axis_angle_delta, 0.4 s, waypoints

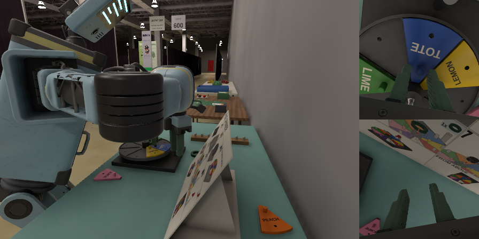R 362 -306 168, 1 0 -100, 9 -100 0, 32. L 375 -7 85, 0 0 -100, -54 -84 0, 26. Base. Camera 135 -846 433, 39 88 -27, 92 -40 0

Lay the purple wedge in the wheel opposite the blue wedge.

right position: 0.0 0.0 0.0; rotation: 0.34 0.94 0.05 0.7
left position: 0.5 6.8 3.0; rotation: -0.01 0.01 1.00 23.4; gripper: 3.2
base: 0.0 0.0 0.0
